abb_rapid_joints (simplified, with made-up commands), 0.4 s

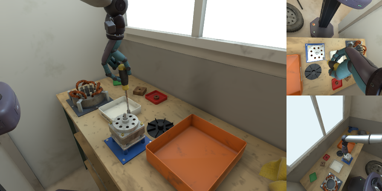R joints 48 34 40 91 -14 70 -147, 503 -157 1116, 40 -25 -88, -67 58 -46, 32, tips 15 23 124, 24 67 125, 6 72 125, -9 40 61, -21 40 55. Torso joints 800. Base. Camera 221 -652 1360, 51 69 -51, 78 -62 -5
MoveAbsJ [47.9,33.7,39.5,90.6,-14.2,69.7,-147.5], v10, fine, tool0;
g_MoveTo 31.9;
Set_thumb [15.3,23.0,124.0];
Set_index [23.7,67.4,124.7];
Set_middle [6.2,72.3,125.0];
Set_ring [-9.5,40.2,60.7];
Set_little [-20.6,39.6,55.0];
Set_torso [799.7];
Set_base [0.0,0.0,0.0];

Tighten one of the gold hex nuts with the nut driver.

MoveAbsJ [41.9,31.2,30.7,90.8,-6.7,61.7,-109.3], v100, fine, tool0;
g_MoveTo 17.2;
Set_thumb [15.6,32.6,122.6];
Set_index [22.9,61.5,123.2];
Set_middle [6.1,65.4,123.0];
Set_ring [-9.5,40.7,58.0];
Set_little [-20.8,40.2,52.1];
